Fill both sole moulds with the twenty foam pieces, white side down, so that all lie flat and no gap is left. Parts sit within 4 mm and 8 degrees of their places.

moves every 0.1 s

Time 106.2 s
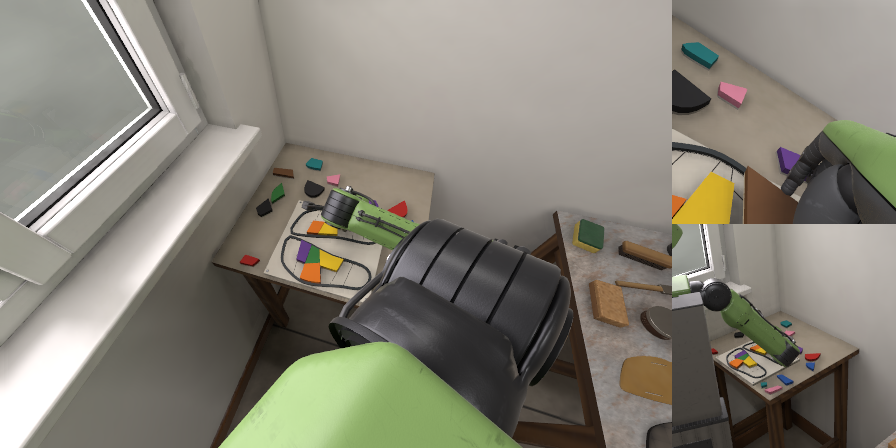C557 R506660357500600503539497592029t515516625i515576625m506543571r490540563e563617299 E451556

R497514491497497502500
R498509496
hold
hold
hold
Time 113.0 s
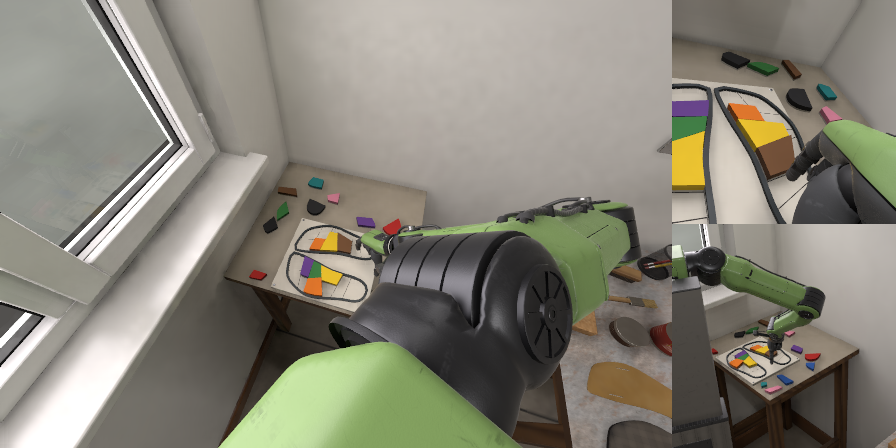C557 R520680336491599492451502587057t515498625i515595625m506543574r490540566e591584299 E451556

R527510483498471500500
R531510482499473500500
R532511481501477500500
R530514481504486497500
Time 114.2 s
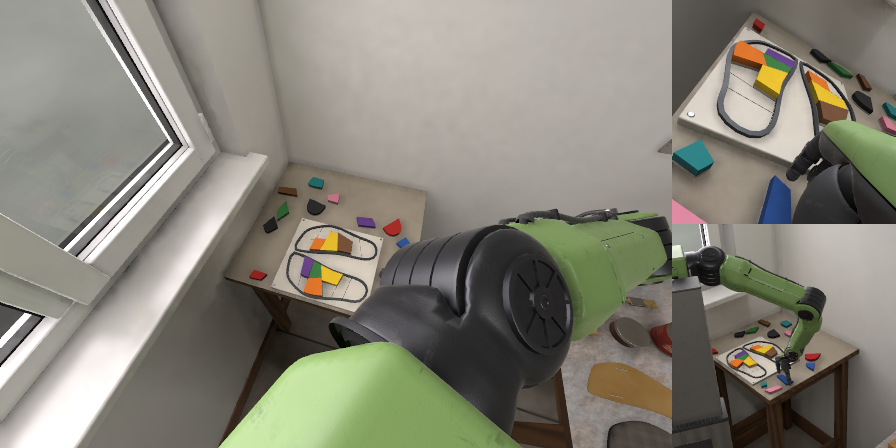C557 R542693323501600498415502553057t515498625i515595625m506543574r490540566e596584289 E451555

R499503499502501501500
hold
Rt500503500i500495500
hold
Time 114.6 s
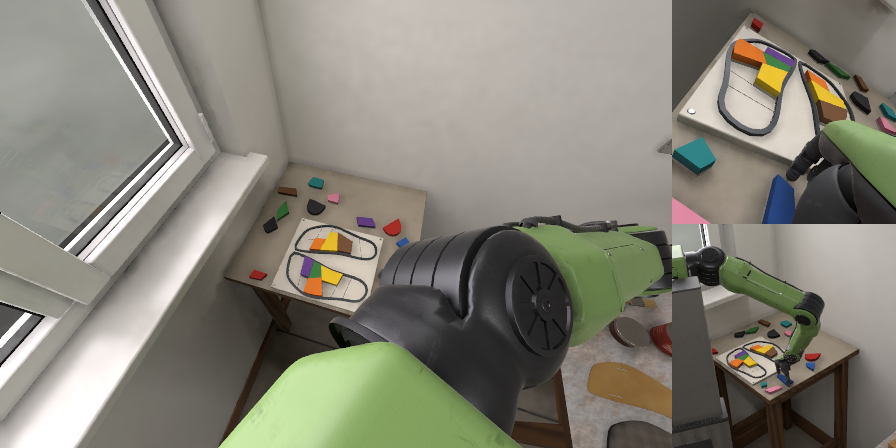C557 R542694323500600499416500554055t515498625i515594625m506543574r490540566e596585287 E451555

Rt500503500i500495500
Rt500503500i500495500
Rt500503500i500495500
R500500500t500503500i500495500
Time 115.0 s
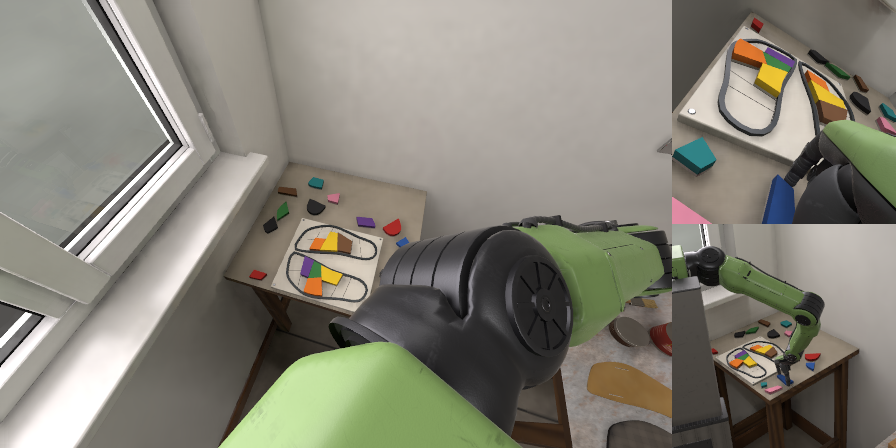C557 R542694323500600499416500554048t515502625i515587625m506543574r490540566e595585288 E451556

Rt500498500i500499500
Rt500501500i500497500m500500499r500500499
Rt500502500m500500498r500500498
Rm500500497r500500497
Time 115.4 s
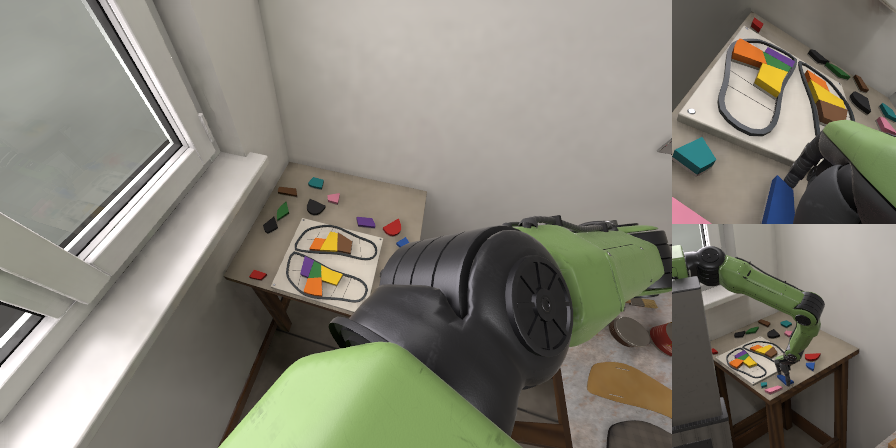C557 R542694323500600499416500554047t515502625i515585625m506543573r490540565e595585288 E451556

Ri500497500
hold
Rt500503500m500500499
hold
R500495500i501497500e500495499
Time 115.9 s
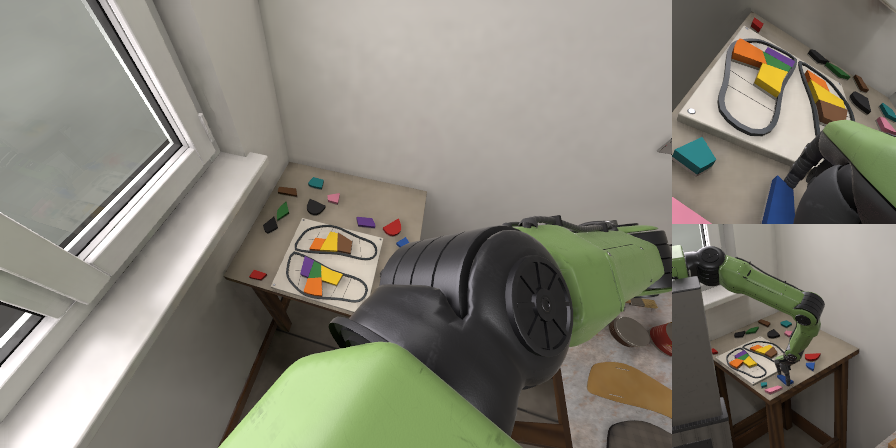C557 R542694323500600499416500554046t515503624i515585625m506543570r490540563e595585288 E451556

R500486500e500487499
R500480499e500480500
R500479499e500478500
R500482499e500482500
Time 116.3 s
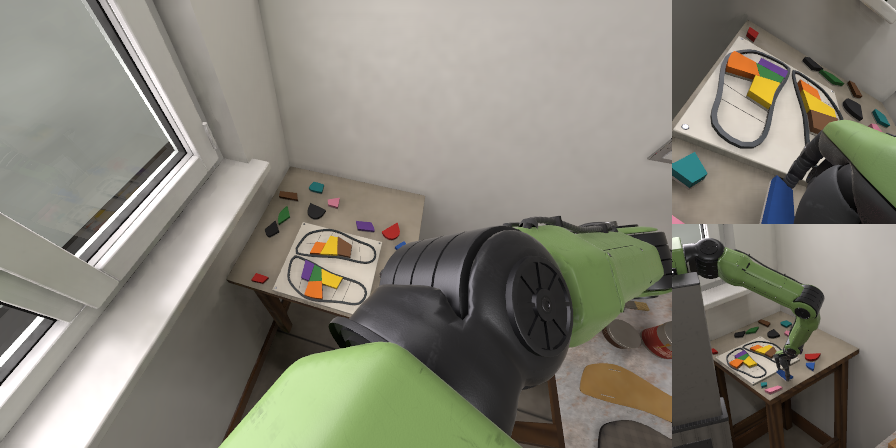C557 R542694323500600500416500554046t515503624i515584625m506543570r490540563e595586287 E451556

R500489500e500489500
hold
hold
hold
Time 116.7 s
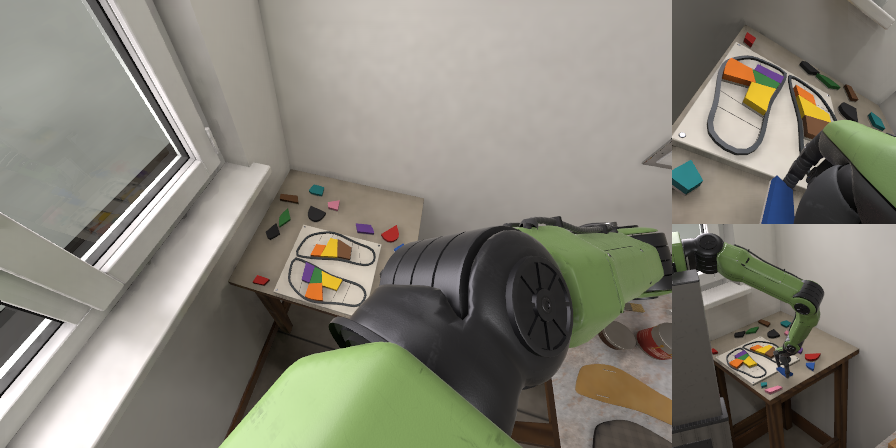C557 R542694323500600500416500554046t515503624i515584625m506543570r490540563e595586287 E451555

R500500500
hold
R494496505498504499500
R485490514496511498500
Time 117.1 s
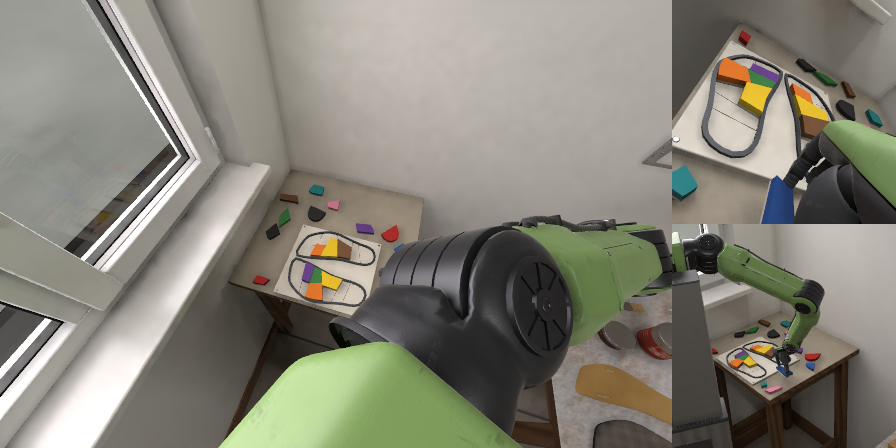C557 R540693325501600498418502558046t515503624i515584625m506543570r490540563e595585288 E451556

R478488522497518498500
R477490524498524498500
R478489524500527498500
R479488523501527499500
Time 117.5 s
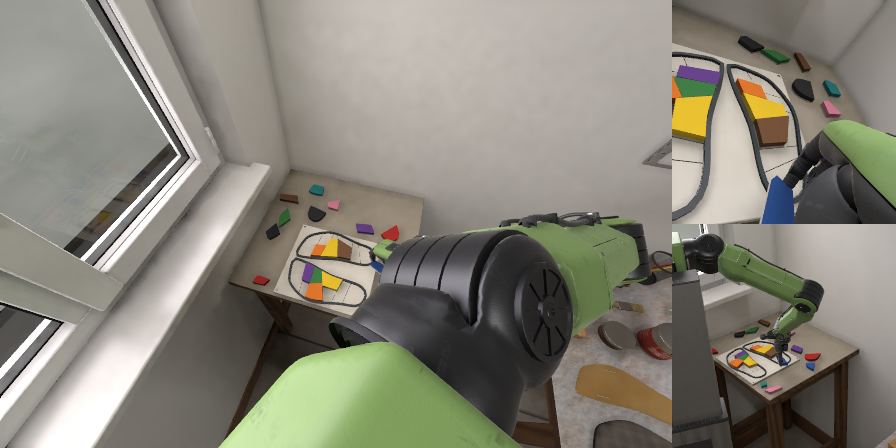C557 R531688335502600495445505583046t515503624i515584625m506543570r490540563e593587293 E451555

R480487522503527499500t501503500i499497500
R481488522503527499500
R481488522503527500500
R481487523503527500500
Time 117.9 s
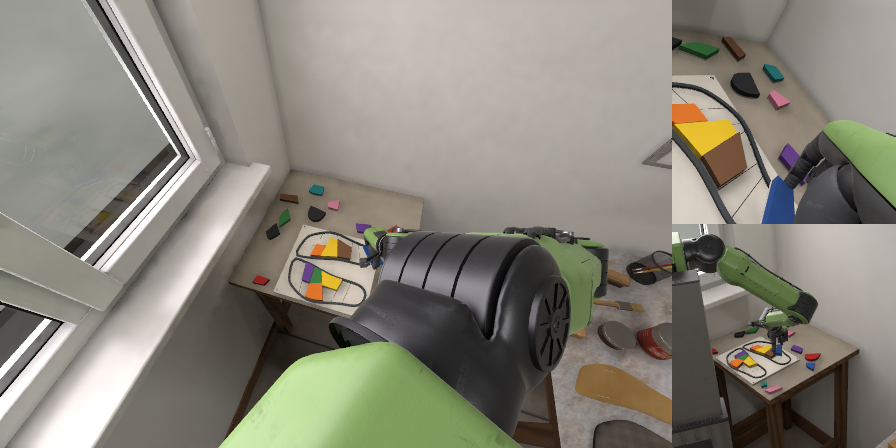C557 R523683344501600499483501599046t516503624i514584625m506543570r490540563e587598291 E451556

R482486523503527500500
R482486523502527500500
R484487521501524500500
R488488518500519500500
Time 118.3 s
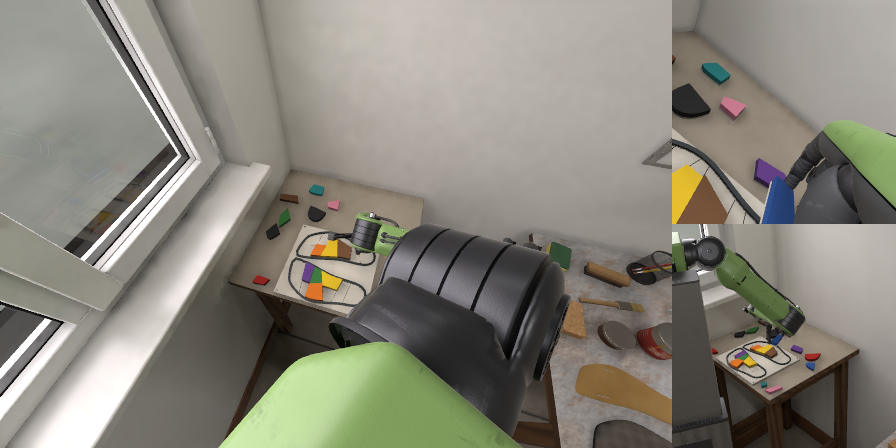C557 R515677354500600500521500598045t516503624i514584625m506543570r490540563e575612291 E451556

R493491512500513500500
hold
hold
Rt499503500i501497500
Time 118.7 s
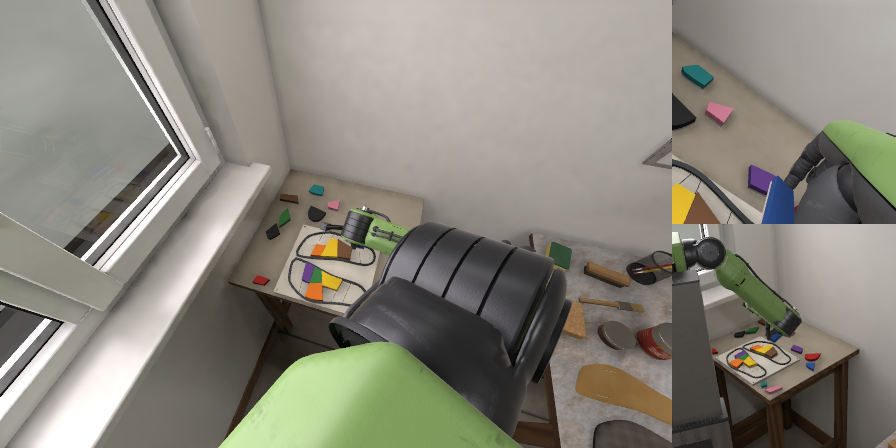C557 R514675356500600500529500596045t516503624i514584625m506543570r490540563e570615293 E451556

hold
R500502500
R500508500e501508500
R500516500e500516500
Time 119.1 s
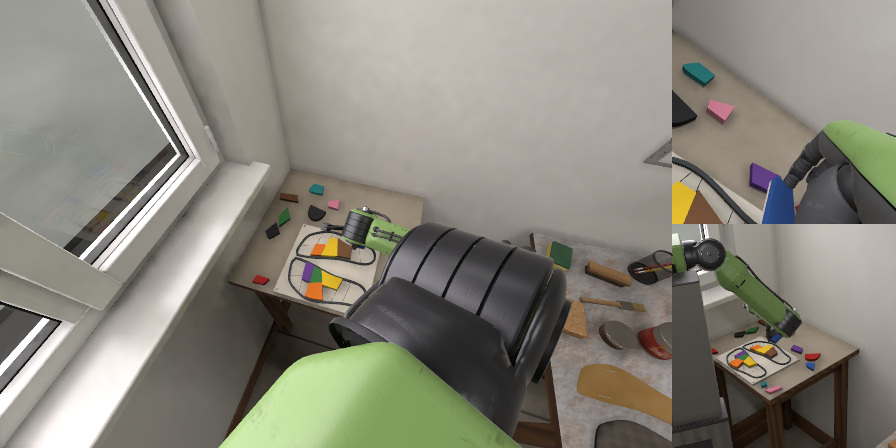C557 R514676356500600500529500596045t515503624i515584625m506543570r490540563e570614293 E451555

R500523500e499521499
R499525500e499523499
R499524500e499523499
R499523499e500522499
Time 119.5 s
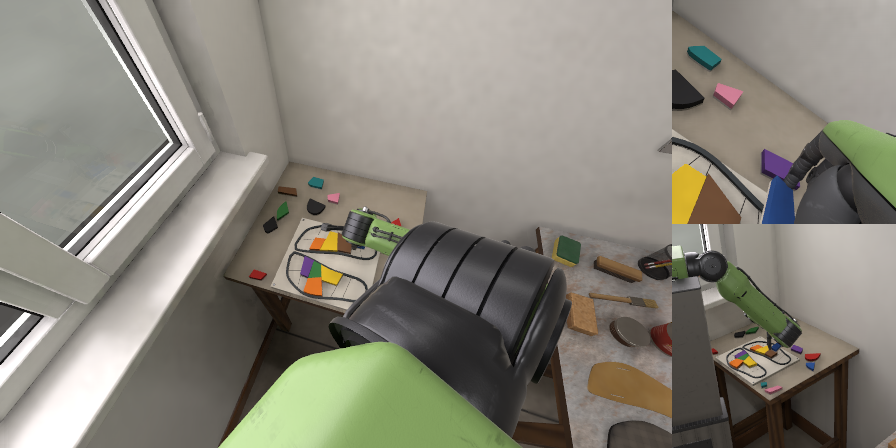C557 R514677356500600500529500596045t515503624i515584625m506543570r490540563e570614292 E451556

R500523499e500522499
R500522499e500521500
R500520500e500521500
R499516500e501520502
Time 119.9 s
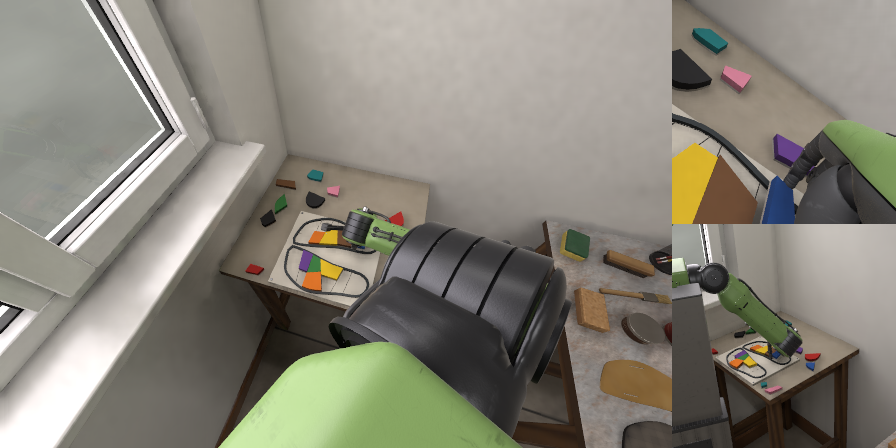C557 R514676356500600500529500596045t515503624i515584625m506543570r490540563e570614293 E451556

R499509500e502513501
hold
hold
hold
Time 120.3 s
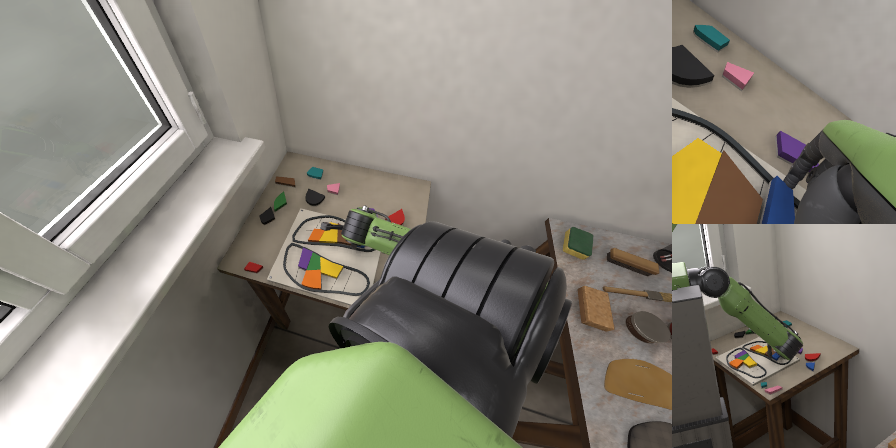C557 R514675356500600500529500596045t515503624i515584625m506543570r490540563e570615293 E451556

hold
R498500502499500499500
R496500503499501498500
R497500502
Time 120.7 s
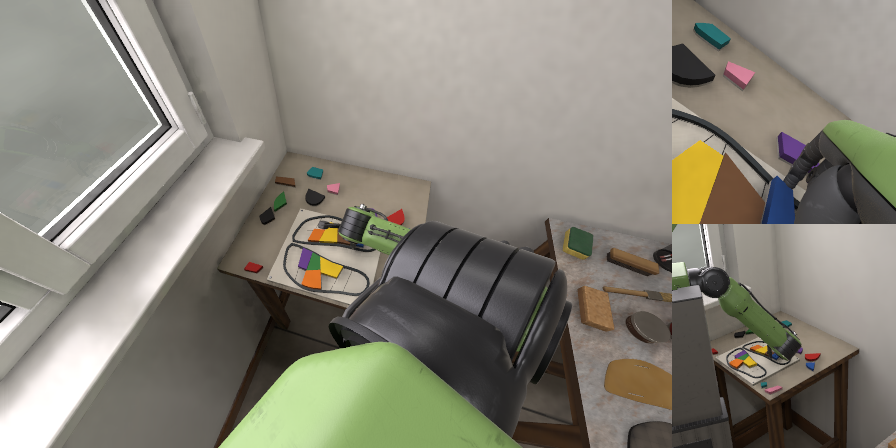C557 R513675357501600499530500596045t515503624i515584625m506543570r490540563e568616293 E451556

hold
R500500500
hold
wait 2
R500500501
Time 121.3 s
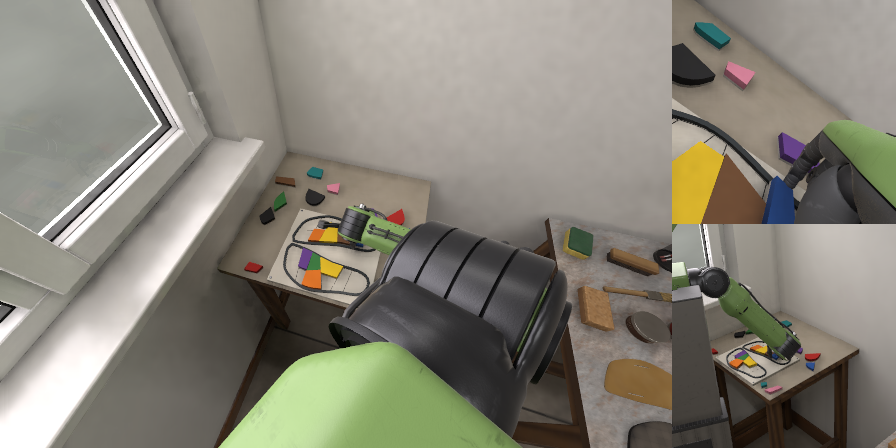C557 R513675357502600499530500596045t515503624i515584625m506543570r490540563e568616293 E451556

hold
hold
hold
R499501500
R500504500e500504500
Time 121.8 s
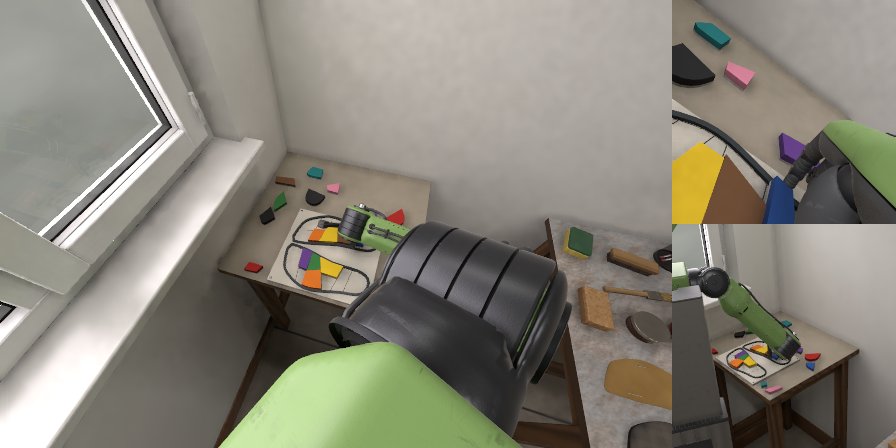C557 R513676357501600499530500596045t515503624i515584625m506543570r490540563e567616293 E451555

R500506500e501506500
hold
hold
hold
hold
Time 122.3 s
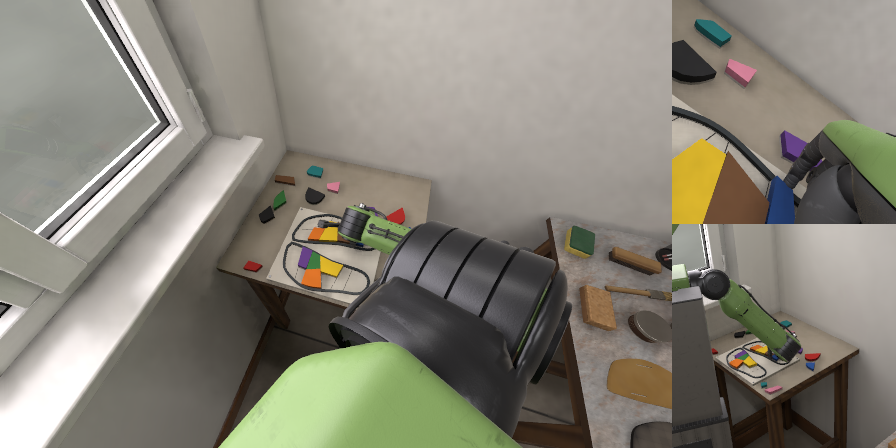C557 R513675357502600499530500596045t515503624i515584625m506543570r490540563e568616294 E451556

Rt501502500i500498500
Rt500501500i500499500
Rt500499500i500501500
Rt500498500i500502500
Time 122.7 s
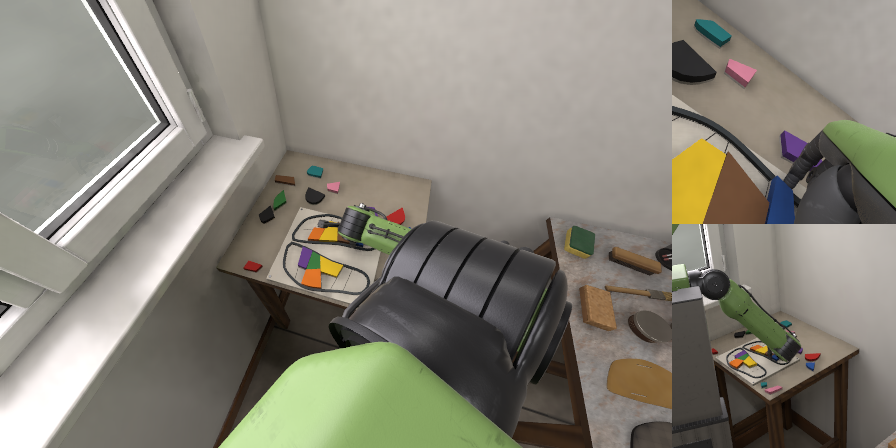C557 R513675357502600499530500596047t515502624i515585625m506543570r490540563e568616294 E451556

Rt500497500i500503500
Rt500496500i500504500
Ri500507500m500500502r500500501
Rt500500501m500500503r500500502
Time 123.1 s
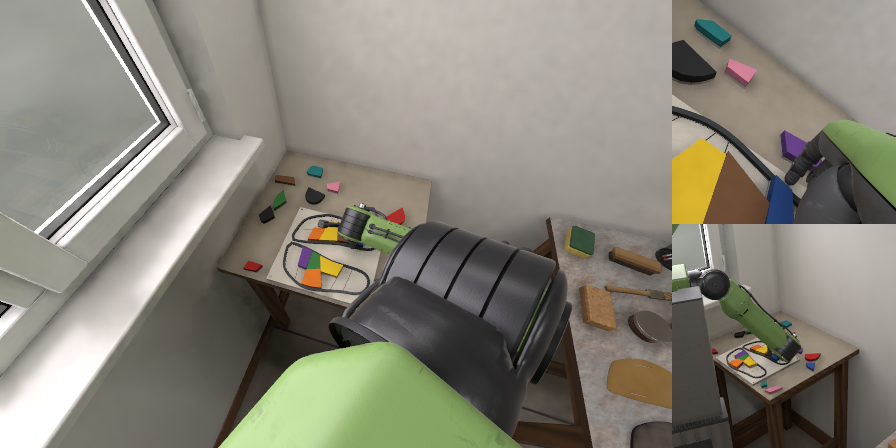C557 R513675357502600499530500596054t515498624i515591625m506543571r490540563e568616294 E451556

Rt500501500m500500503r500500503
hold
Rt500501500m500500501
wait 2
R500492500501499499500
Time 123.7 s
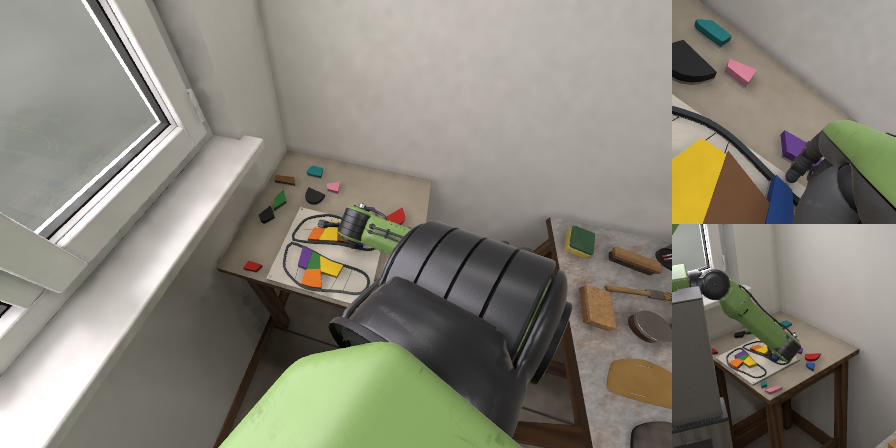C557 R513675357502600500529500596053t515500625i515593625m506543574r490540566e568616294 E451556

R502485500502498498500
R510483503504492496500
R519484506506484493500t500503500i500496500
R530490511506479490500t500504500
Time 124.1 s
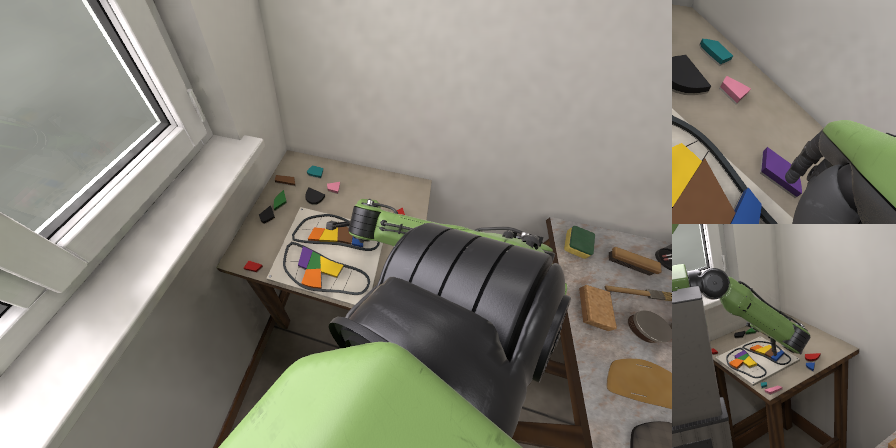C557 R520668360509599508512491599050t515502625i515591625m506543574r490540566e576608298 E451556

R539497517504476489500t500507500i500494500
R541501520502475489500t500504500i500494500
R540502521498475489500t500504500
R536505522495475488500t500503500
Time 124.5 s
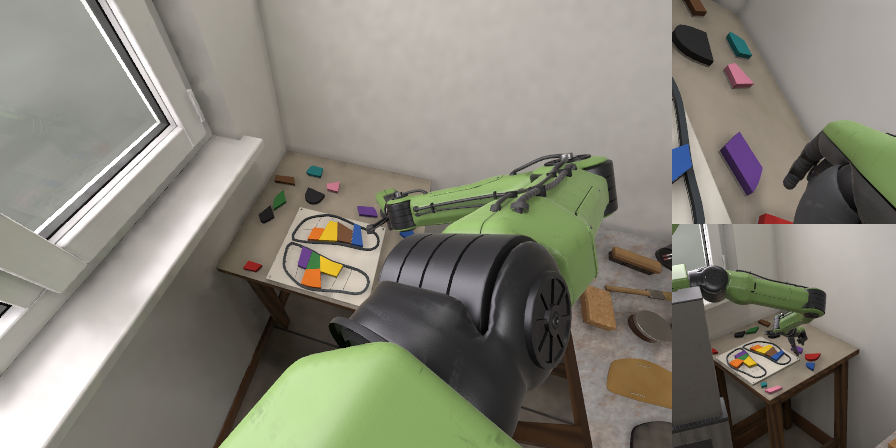C557 R538668369522596514473492596041t515507625i515584625m506543574r490540566e585577313 E451556

R530508521493476488500t500500499i500498500
R522510514494480492500t500501500i500496500m500500499r500500499
R514511507495484496500i500499500m500500501r500499500
R507507502497491499500t500502500i500501500m500500501r500500501
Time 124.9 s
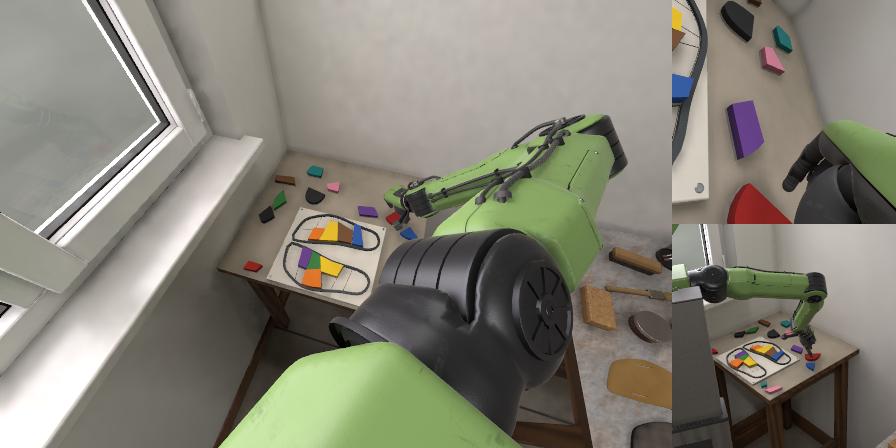C557 R547673374528595514447504585039t515509624i515582625m506543574r490540566e582567320 E451556

Rr500500501
hold
hold
R501505498502500499500
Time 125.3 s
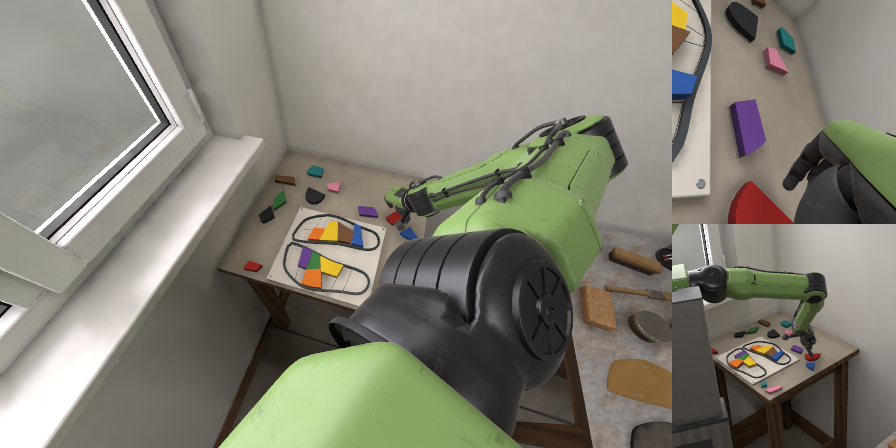C557 R547673374528595514446503584038t515510624i515583625m506543575r490540566e583567320 E451556

R501511497504499499500
R500513498503498500500
R499512500502499501500
R498508501
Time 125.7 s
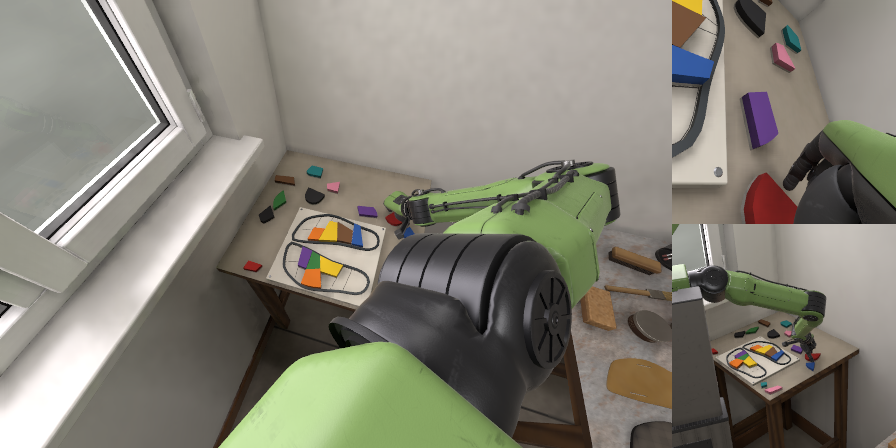C557 R547678374527594518445500583038t515510624i515583625m506543575r490540566e586579311 E451556

hold
hold
Rt500504500i500495500
Rt500505500
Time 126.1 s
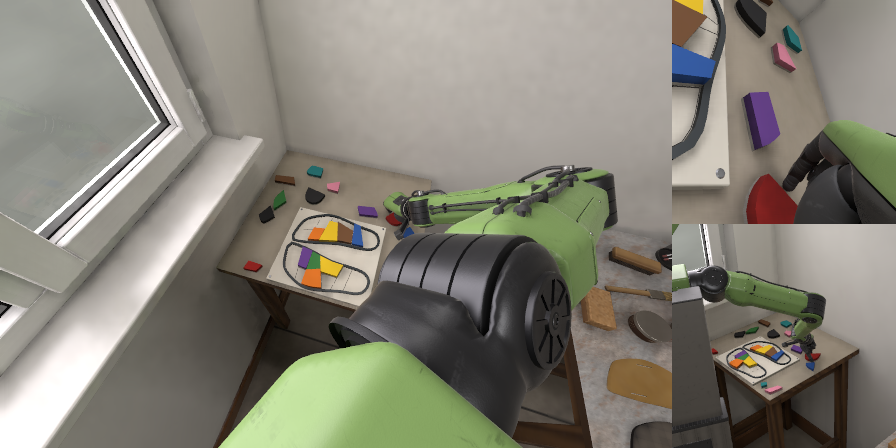C557 R547678374527594519445500583035t515512624i515581625m506543575r490540566e586581310 E451556

R500500500t500505500i500495500
Rt500504500i500495500
Rt500504500i500495500
Ri500495500
Rt501500500i500499500
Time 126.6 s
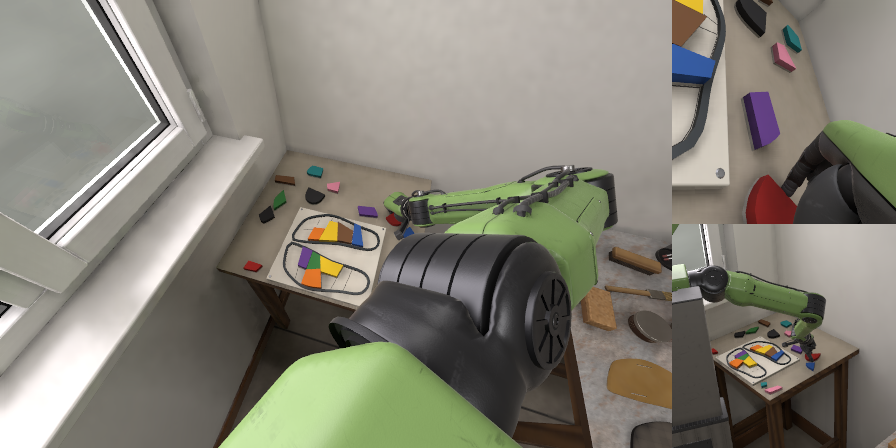C557 R547678374527594519445500583028t515516624i515575625m506543575r490540566e586581310 E451556

Rt500503500i500496500m500500498r500500498
Rm500500497r500500497
Rt500505500i501495500m500500497r500500497
Rt500506499i501495499m500500497r500500497
Rm500500497r500501498
Rr500501498
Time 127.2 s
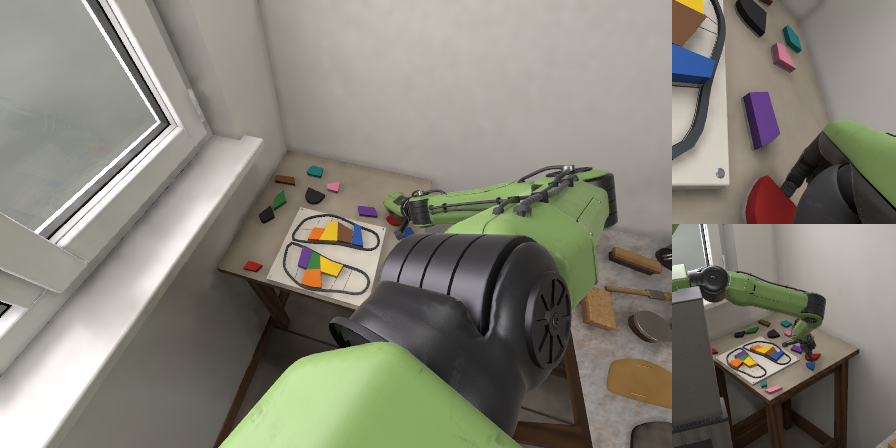C557 R547678374527594519445500583026t515517624i515574625m506543569r490541562e586580310 E451556

hold
R500497500
R500494500e500494501
R499494500e500495498
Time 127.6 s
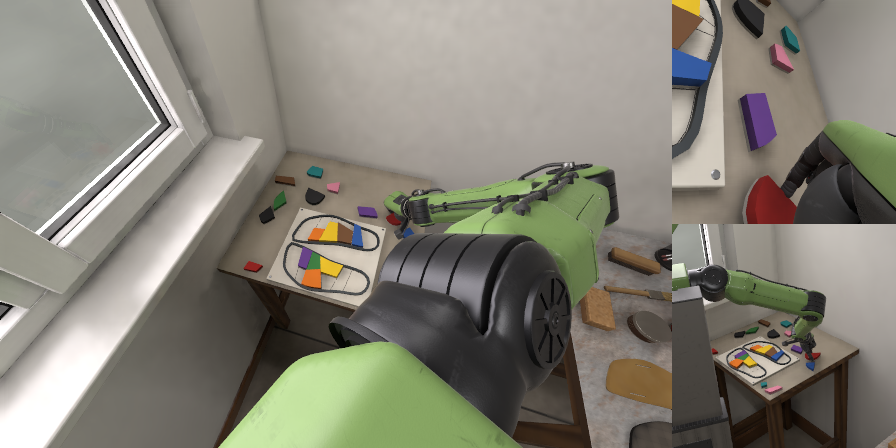C557 R547678374527594518445500583026t515518624i515574625m506543569r490541561e586580310 E451556

Re500498498
hold
R500500500
hold
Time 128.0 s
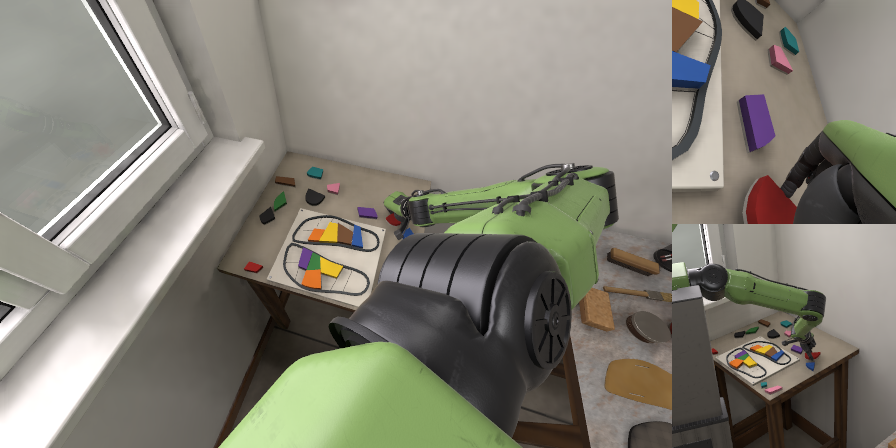C557 R547678374527594518445500583026t515518624i515574625m506543569r490541561e586580310 E451556

hold
R501495500
R500489501499500499500
R494482502499498498500
